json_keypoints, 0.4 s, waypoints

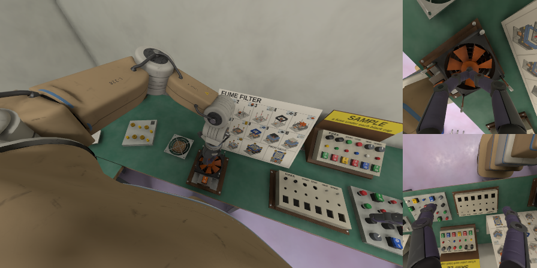R 271 -365 311, 0 0 -100, 0 100 0, 126, tips 0 -74 146, 0 74 147. L 322 114 73, 0 1 -100, 94 -35 -1, 0, tips 0 5 146, 0 -7 146. Base. Head 28 55. Camera 79 32 646, 50 27 -82, 47 -88 0
{"right": {"points": [271.1, -365.5, 431.5, 271.2, -438.0, 311.2, 271.1, -291.9, 311.8], "thumb": [0.0, -74.4, 146.1], "index": [0.0, 73.7, 146.7]}, "left": {"points": [322.8, 113.1, 192.6, 331.6, 110.4, 72.5, 312.9, 117.4, 72.7], "thumb": [0.0, 5.1, 146.1], "index": [0.0, -7.1, 146.3]}, "base": [0.0, 0.0, 0.000], "head": [0.490, 0.959]}

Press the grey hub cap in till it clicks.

{"right": {"points": [271.1, -365.1, 431.7, 271.0, -438.4, 311.8, 270.9, -292.3, 311.6], "index": [0.0, 73.6, 146.8]}, "left": {"points": [322.4, 113.4, 197.7, 341.5, 106.8, 77.6, 303.2, 121.3, 77.7], "thumb": [0.0, 19.3, 146.1], "index": [0.0, -18.2, 146.5]}, "base": [0.1, 0.0, 0.000]}
